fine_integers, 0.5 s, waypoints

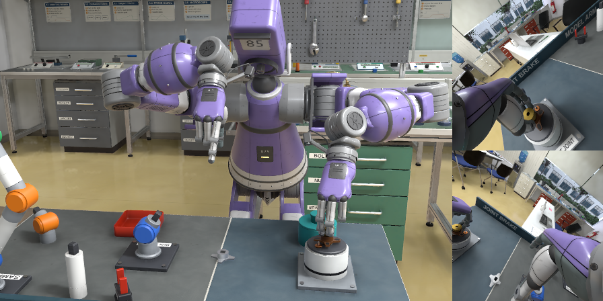R 530 -79 252, 0 0 -100, 100 0 0, 72, tips 15 -12 123, 15 105 124, 6 44 75, -10 40 66. L 591 166 110, -1 0 -100, -98 19 1, 21, tips 13 -28 124, 24 -64 125, 6 -64 125, -10 -40 61. Base. Camera 1545 90 558, -95 -14 -29, -14 99 -1
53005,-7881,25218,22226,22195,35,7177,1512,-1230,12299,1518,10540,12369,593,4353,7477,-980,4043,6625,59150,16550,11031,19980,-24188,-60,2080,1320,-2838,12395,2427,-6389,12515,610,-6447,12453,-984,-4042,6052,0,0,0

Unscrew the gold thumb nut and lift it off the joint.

52983,-7951,25082,22233,22199,10,7193,1492,-1201,12307,1504,10565,12418,595,4351,7466,-966,4069,6626,59270,16481,11134,29744,-10112,19,594,1617,-4174,12018,2288,-5633,12305,601,-5967,12257,-983,-4145,5641,-9,-15,0
